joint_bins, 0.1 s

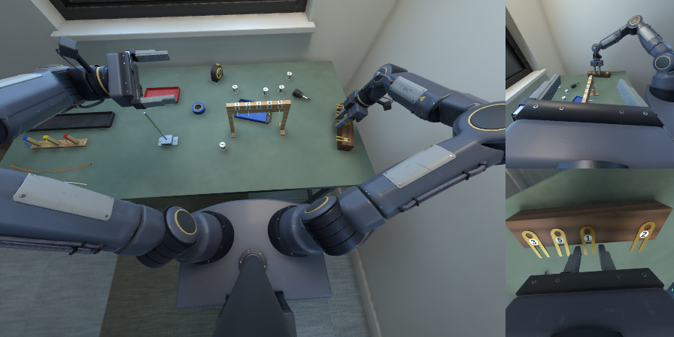R joints 55 40 44 80 146 -67 96, 492 -408 51, 6 25 -97, -97 23 0, 33. L joints 27 10 5 101 63 91 48, 421 185 348, 17 -98 -8, -96 -14 -26, 110. Torso joints 428. Camera 32 -4 639, 40 -3 -91, -6 -100 0

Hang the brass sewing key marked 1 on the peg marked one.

128 128 128 128 128 128 128 0 128 128 128 128 128 128 128 255 128
